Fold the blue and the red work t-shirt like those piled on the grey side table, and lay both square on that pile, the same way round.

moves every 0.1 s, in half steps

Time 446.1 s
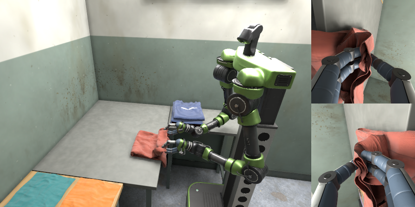C527 R524714553406532513532595496000t500492645i512505647m488505647e654689586 L518714501406532512468405504001t500512645i512494647m488495647e631690431

R539550494503498518500 L538550496503500519500
R535546495501500517500 L537548496501500517500
R533544495502500515500 L532544497502500515500
R530542496501500513500 L530542496503500513500
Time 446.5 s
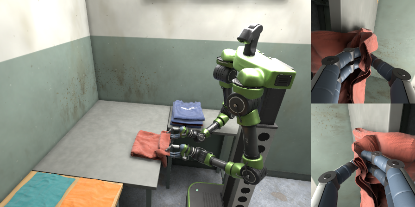C527 R529721552404524513523597497000t500492645i512505647m488505647e653689588 L524721501404523513477403503001t500512645i512494647m488495647e629690430

R528540497501500511500 L526540497501500511500
R525536499501500511500 L523536498501500511500
R521532498502500509500 L521532498502500509500
R515522498 L515522498
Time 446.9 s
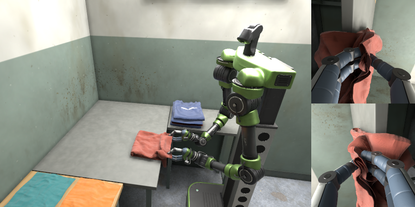C527 R533727552402518513518598498000t500492645i512505647m488505647e650690589 L527726500402518513482402502001t500512645i512494647m488495647e626691430

hold
L504504499
hold
hold
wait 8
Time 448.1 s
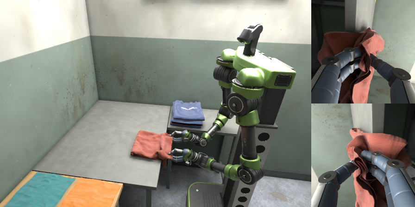C527 R534728552402518513518598498000t500492645i512505647m488505647e649690589 L528727500402517513483401502001t500512645i512494647m488495647e625691430

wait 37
R500488500 L499486502
R498474501499500498500 L498474501499500498500
R495460503499500496500 L495460503499500496500
R493452504500500494500 L493452502500500494500
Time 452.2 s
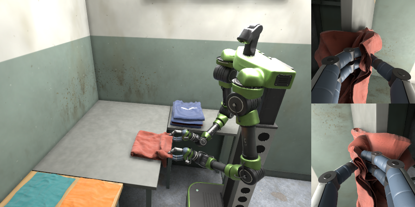C527 R533725552403519513519598498000t500492645i512505647m488505647e651690590 L528725500403518513482402502001t500512645i512494647m488495647e626690429

R492446506500500494500 L491446504500500494500
R490442506500500494500 L488442505500500494500
R486438506500500494500 L486438504500500494500
R484436504498500493500 L484436504500500494500
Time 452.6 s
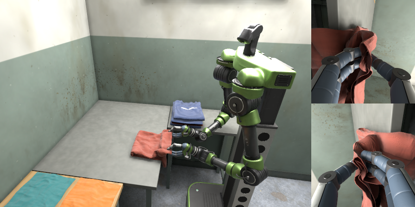C527 R532716553403523513522597497000t500492645i512505647m488505647e655688591 L526716501403522513478402503001t500512645i512494647m488495647e628689427

R480432505498500493500 L481432503500500494500
R476430504498500493500 L476430504498500493500
R470428504500500494500 L470428504498500493500
R463426504500500494500 L463426504498500491500
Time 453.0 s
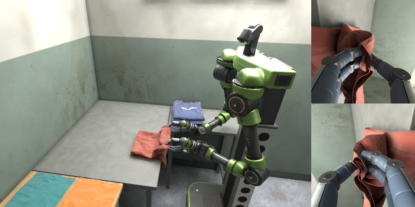C527 R528706554404527513526596496000t500492645i512505647m488505647e657687590 L522706502404526513474403503001t500512645i512494647m488495647e631688427

R457424505500500494500 L457424505500500492500
R451422505500500494500 L453424505500500492500
R446424506498500491500 L448424506500500494500
R444426507498500491500 L444424507500500492500
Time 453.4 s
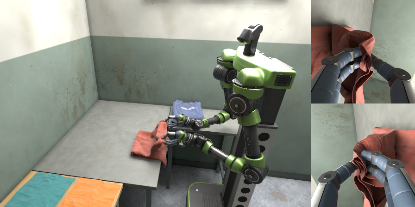C527 R521695555406531513530595496000t500492645i512505647m488505647e656689585 L515694502406531512470405504001t500512645i512494647m488495647e632690432

R442428508498500491500 L442426507498500491500
R440428508498500491500 L438426507498500491500
R436428507499498489500 L436428507498502491500
R431426508499498489500 L431428508499502489500
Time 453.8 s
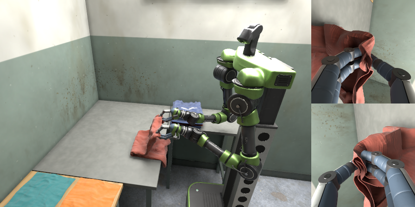C527 R511684556408536512536593495000t500492645i512505647m488505647e649692578 L506683504407536512465407504001t500512645i512494647m488495647e628693440

R427428507499498489500 L429430509499502489500
R425430508498500491500 L426430510499500489500
R425436508500500492500 L424436510498500491500
R423442507501500490500 L424440510498500491500
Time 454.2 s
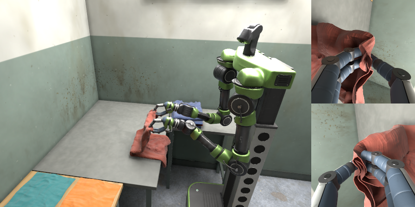C527 R499673557410541512541591494000t500492645i512505647m488505647e635696572 L494673505410541512459409505001t500512645i512494647m488495647e618696451

R423452507499498489500 L424450510499500489500
R423460507499498489500 L424458510499500489500
R425468508499498489500 L424468510499502489500
R426472510499500489500 L426474510498502491500
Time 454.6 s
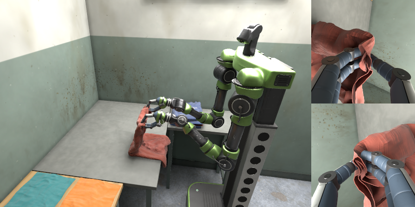C527 R487667559412546511546589494000t500492645i512505647m488505647e619697567 L482667507412546512454411506001t500512645i512494647m488495647e604697460

R428478511499500489500 L427476508498500491500
R428480511500500492500 L429480509498500491500
R431482510500500492500 L431482510498500491500
R433484510500500492500 L433484510500500492500
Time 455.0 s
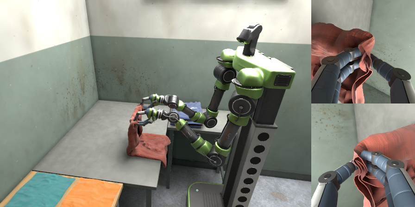C527 R475664561415551511551586494000t500492645i512505647m488505647e605695565 L470664509415551511450414507001t500512645i512494647m488495647e592695466

R435488509498500493500 L435488511500500492500
R439488510498500493500 L439488510500500494500
R443492509498500493500 L443492511500500494500
R447492510500500494500 L447492510500500494500
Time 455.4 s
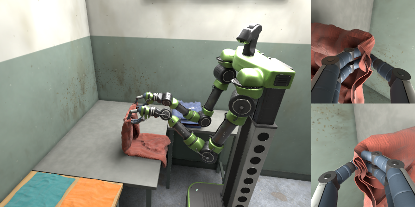C527 R465663562417555511554584493000t500492645i512505647m488505647e594693564 L460662510417554511446416507001t500512645i512494647m488495647e582693471

R450494509 L450494507
R457496506499500496500 L457494506499500496500
R470496504 L470496504
hold
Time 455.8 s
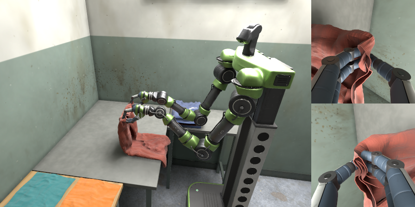C527 R458662564419557510557582492000t500492645i512505647m488505647e587690564 L452662512418557511444418507001t500512645i512494647m488495647e575690473

hold
hold
hold
hold
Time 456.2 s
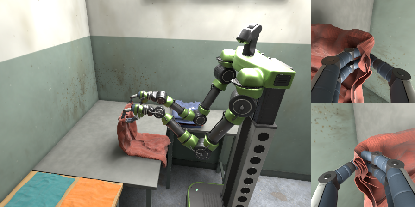C527 R457662564419557510557582492000t500492645i512505647m488505647e586690564 L452662512418557511444418507001t500512645i512494647m488495647e574690474

hold
L502498501
hold
R504496499
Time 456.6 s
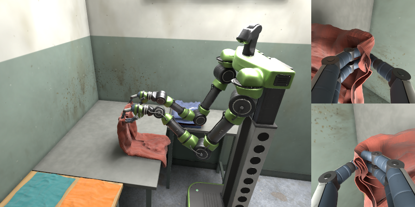C527 R457662564419557510557582492000t500492645i512505647m488505647e586690564 L452662512418557511444418507001t500512645i512494647m488495647e574690474

hold
hold
hold
hold
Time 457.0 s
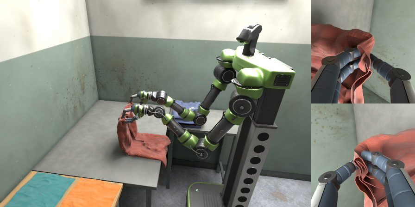C527 R457662564419557510557582492000t500492645i512505647m488505647e586690564 L452662512418557511444418507001t500512645i512494647m488495647e574690474

hold
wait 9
R513502497 L515500498
R526504495501500502500 L528504496501500502500
R539508494501500504500 L541508495501500504500
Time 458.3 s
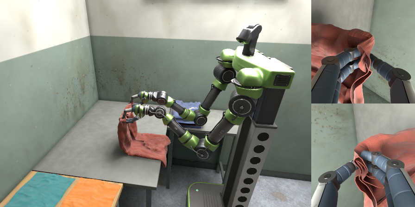C527 R459663563418557510556582493000t500492645i512505647m488505647e587690564 L454662512418556511444417507001t500512645i512494647m488495647e575690473

R548510493502500507500 L548510493500500506500
R552512492502500507500 L552512494500500506500
R555514490502500507500 L554514492500500506500
R558518492500500506500 L558518492500500506500
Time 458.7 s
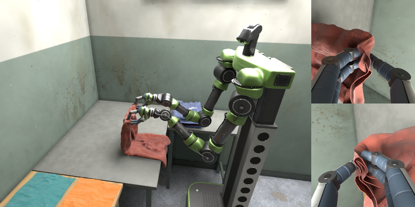C527 R467665562416554511554584493000t500492645i512505647m488505647e595693564 L461664510416554511447416507001t500512645i512494647m488495647e583693470

R560520492500500508500 L560520492502500509500
R565522491500500508500 L565522491502500509500
R567524490502500509500 L567526490502500509500
R570528488502500509500 L569528490502500509500
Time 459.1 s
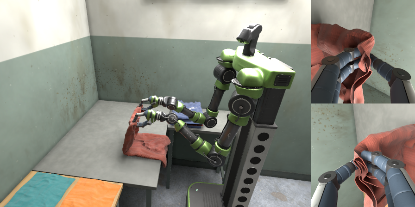C527 R476668561414550511550587494000t500492645i512505647m488505647e607696565 L471668509414550512451413506001t500512645i512494647m488495647e593696466

R572530489501500511500 L572530489502500509500
R572534489501500511500 L574534490501500511500
R574538488501500511500 L574536490501500511500
R574542488501500511500 L576542490501500511500
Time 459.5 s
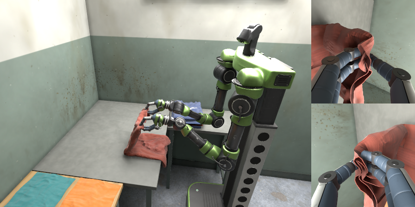C527 R487674559412545512545589494000t500492645i512505647m488505647e621697568 L482673507411545512455411505001t500512645i512494647m488495647e606697459

R576544488501500511500 L576544488501500511500
R576548488501498511500 L576550488501500511500
R576552488502500509500 L574552488501500511500
R574556488502500509500 L574556490501500511500
